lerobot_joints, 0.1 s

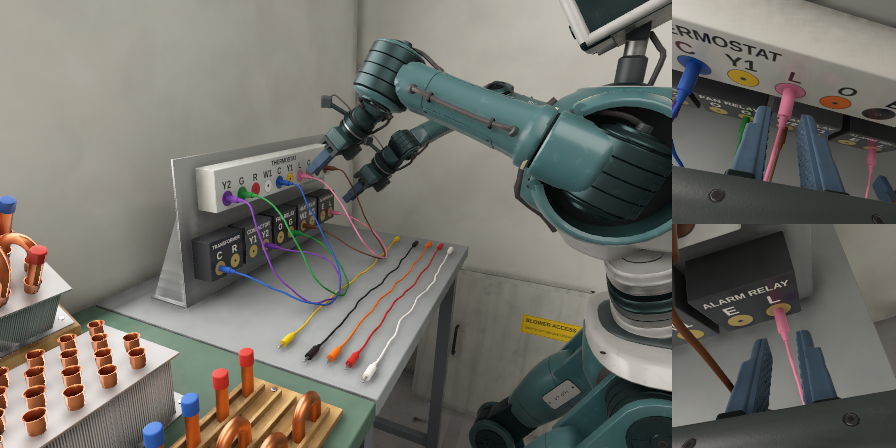R joints 109 46 -123 106 -130 53 -97, 592 -229 977, 70 -4 -72, -6 -100 0, 22. L joints 111 -2 -108 73 -110 70 -95, 609 -64 1079, 70 4 -71, 5 -100 0, 22. Torso joints 393. Base. Camera 118 815 1253, 42 -86 -30, -89 -45 2
{"right_j1.pos": 109.2, "right_j2.pos": 45.7, "right_j3.pos": -122.8, "right_j4.pos": 106.0, "right_j5.pos": -129.6, "right_j6.pos": 52.7, "right_j7.pos": -97.1, "right_grip.pos": 20, "left_j1.pos": 110.9, "left_j2.pos": -2.1, "left_j3.pos": -107.9, "left_j4.pos": 72.8, "left_j5.pos": -109.6, "left_j6.pos": 70.3, "left_j7.pos": -95.4, "left_grip.pos": 20, "t1.pos": 392.8, "forward.pos": 0.0, "left.pos": 0.0, "turn_left.pos": 0.0}

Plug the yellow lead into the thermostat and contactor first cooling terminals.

{"right_j1.pos": 115.1, "right_j2.pos": 49.1, "right_j3.pos": -121.2, "right_j4.pos": 115.0, "right_j5.pos": -125.9, "right_j6.pos": 61.6, "right_j7.pos": -94.4, "right_grip.pos": 20, "left_j1.pos": 113.1, "left_j2.pos": -2.5, "left_j3.pos": -107.0, "left_j4.pos": 75.4, "left_j5.pos": -107.8, "left_j6.pos": 75.0, "left_j7.pos": -91.4, "left_grip.pos": 20, "t1.pos": 392.8, "forward.pos": 0.1, "left.pos": 0.0, "turn_left.pos": 0.0}
